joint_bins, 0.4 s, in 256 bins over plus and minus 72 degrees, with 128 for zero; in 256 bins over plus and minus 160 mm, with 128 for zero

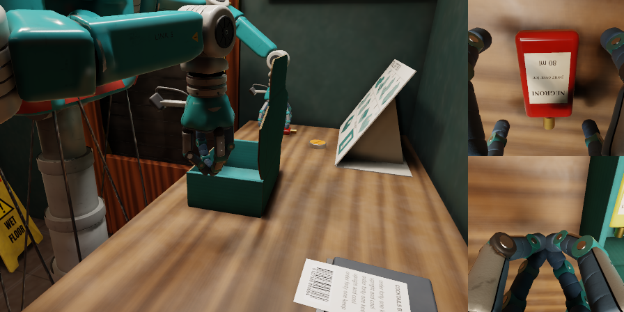R joints 56 45 -56 108 72 -92 26, 425 -172 130, 1 8 -100, 76 65 6, 3, tips 0 -8 122, 7 0 122, 0 8 123, -7 0 122. L joints 71 70 -104 72 107 -53 -36, 479 502 42, 1 -1 -100, -69 73 -1, 117, tips 0 65 123, 65 0 123, 0 -65 124, -65 0 123. Torso joints 480. Base. Camera 563 -654 340, -19 92 -35, 98 20 1

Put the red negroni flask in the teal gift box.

128 128 128 128 128 128 128 0 128 128 128 128 128 128 128 128 128 128 128 128 123 123 130 121 129 131 125 237 128 128 128 128 128 128 128 128 128 128 128 128 128 128 128 128
